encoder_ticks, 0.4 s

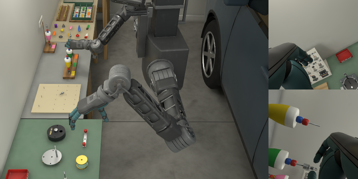R joints -20 88 -19 123 -28 -70 46, 475 -537 207, 36 -89 -28, 93 33 15, 11, tips 18 29 106, 17 65 108, 7 43 74, -10 40 66. L joints -13 86 63 104 90 -104 10, 382 529 552, 0 0 -100, -100 0 0, 96, tips 15 12 123, 21 -106 124, 4 -106 125, -13 -107 122. Torso joints 453. Base. Camera 375 1339 1389, -14 -75 -65, -99 15 4
1825,3049,1837,3448,1731,1253,2575,11,18,29,106,17,65,108,7,43,74,-10,40,66,1904,3022,2765,3229,3076,870,2163,96,15,12,123,21,-106,124,4,-106,125,-13,-107,122,453,0,0,2048

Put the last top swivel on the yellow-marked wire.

1857,3195,1776,3587,1890,1084,2800,11,18,28,106,17,65,107,7,43,74,-10,41,66,1904,3022,2765,3228,3076,870,2162,96,15,12,123,21,-106,124,4,-106,125,-13,-107,122,452,0,0,2048
